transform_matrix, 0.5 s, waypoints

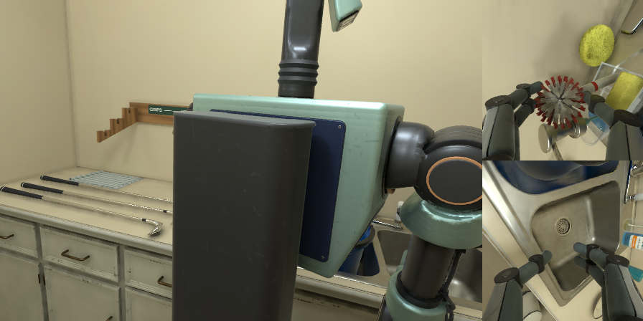R 518 -228 124, 50 0 -86, 86 1 50, 32, tips 0 -25 145, 12 24 146, -12 24 146. L 831 250 177, 80 24 -55, -43 -42 -80, 56, tips 0 38 145, 12 -37 146, -12 -33 146. Base. Camera -404 -217 510, 80 56 -21, 58 -81 6
right matrix: -0.009 0.865 0.502 0.518 1.000 0.007 0.004 -0.228 0.000 0.502 -0.865 0.124; gripper: 0.032; thumb: 0.000 -0.025 0.145; index: 0.012 0.024 0.146; middle: -0.012 0.024 0.146
left matrix: 0.422 -0.429 0.799 0.831 -0.877 -0.417 0.240 0.250 0.230 -0.801 -0.552 0.177; gripper: 0.056; thumb: 0.000 0.038 0.145; index: 0.012 -0.037 0.146; middle: -0.012 -0.033 0.146
base: 0.000 0.000 0.000

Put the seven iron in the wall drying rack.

right matrix: -0.009 0.865 0.502 0.518 1.000 0.007 0.004 -0.227 0.000 0.502 -0.865 0.124; middle: -0.012 0.025 0.146
left matrix: 0.422 -0.428 0.799 0.831 -0.877 -0.417 0.239 0.250 0.231 -0.801 -0.552 0.178; gripper: 0.076; thumb: 0.000 0.047 0.145; index: 0.012 -0.046 0.146; middle: -0.012 -0.047 0.147
